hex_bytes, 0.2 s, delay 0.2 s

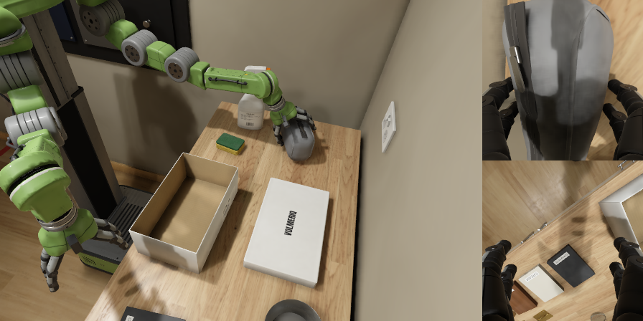R -304 624 314, 0 100 0, 78 0 63, 126, tips 18 -74 147, 18 74 147, -18 74 147, -18 -74 147. L 232 746 893, 55 83 6, -83 56 -7, 115, tips 18 66 147, 18 -65 147, -18 -65 147, -18 65 147. Camera 818, 2 71 70, 100 -3 0

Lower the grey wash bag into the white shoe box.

80080080080080080000080080080080080080080080080080080080080080080080080080029C8008737FF8007B57FF8007B67FF8008427F2
